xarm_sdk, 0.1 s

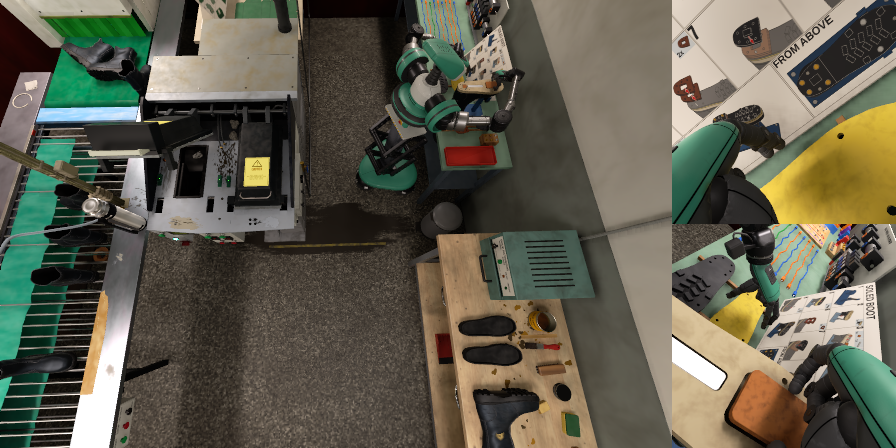R 558 -48 1038, 5 -1 -100, 34 94 1, 28, tips 16 18 107, 16 77 108, 7 45 63, -10 43 56, -22 42 50. L 595 268 827, 0 0 -100, -94 35 0, 96, tips 15 12 123, 23 -106 124, 6 -106 125, -10 -40 66, -21 -39 60. Base. Camera -930 -908 2448, 11 25 -96, 93 -38 1
right.set_servo_cartesian([557.7, -48.0, 1038.1, 179.5, 2.9, 159.8])
right.set_gripper_position(250)
right.move_thumb(15.8, 18.0, 107.0)
right.move_index(16.5, 77.1, 107.9)
right.move_middle(6.6, 45.4, 62.7)
right.move_ring(-10.3, 43.2, 55.8)
right.move_little(-22.1, 42.1, 50.5)
left.set_servo_cartesian([595.0, 268.1, 826.9, 179.8, 0.1, -110.3])
left.set_gripper_position(850)
left.move_thumb(15.1, 12.3, 123.0)
left.move_index(23.2, -105.6, 124.3)
left.move_middle(6.0, -106.2, 125.3)
left.move_ring(-10.3, -39.9, 65.7)
left.move_little(-21.3, -39.3, 59.8)
base.move(0.0, 0.0, 0.0)

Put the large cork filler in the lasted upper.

right.set_servo_cartesian([558.1, -47.7, 1032.7, 179.5, 2.9, 159.8])
right.set_gripper_position(120)
right.move_thumb(15.4, 23.2, 105.2)
right.move_index(16.7, 71.0, 106.8)
right.move_middle(6.6, 45.5, 62.7)
right.move_ring(-10.6, 42.6, 55.6)
right.move_little(-21.7, 42.1, 50.3)
left.set_servo_cartesian([595.0, 268.1, 826.8, 179.7, 0.1, -110.3])
left.move_thumb(15.1, 12.0, 123.1)
left.move_index(22.6, -105.7, 124.2)
left.move_middle(5.5, -106.2, 125.3)
left.move_ring(-10.2, -39.9, 66.2)
left.move_little(-21.0, -39.4, 59.7)
base.move(0.0, 0.1, 0.0)
